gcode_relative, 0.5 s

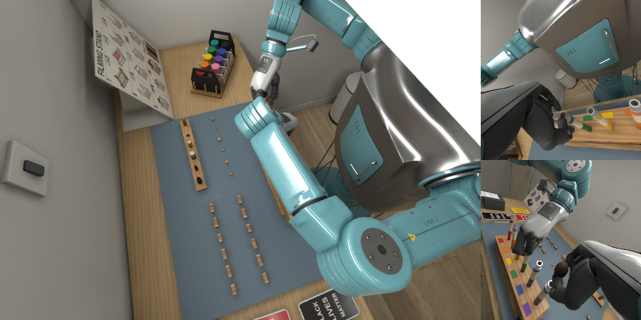R 436 -109 203, -14 22 -97, 75 66 4, 5, tips 18 32 106, 18 60 108, 6 45 63. L 410 -5 168, 0 0 -100, 75 67 0, 7, tips 16 -31 104, 18 -63 105, 6 -43 65. Base. Camera 560 313 717, -5 -45 -89, -99 11 0

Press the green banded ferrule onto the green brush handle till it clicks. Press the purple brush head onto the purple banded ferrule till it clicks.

T1 G91 G1 X-1.6 Y0.7 Z-0.7 A-0.1 B0.0 C0.3 S0.0
T2 G91 G1 X4.5 Y26.4 Z15.0 A-6.8 B-3.4 C-3.4 S11.3
T2 M100 (thumb) 1.2 3.4 2.9
T2 M100 (index) 0.3 -2.6 2.5
T2 M100 (middle) 0.0 -0.3 8.6
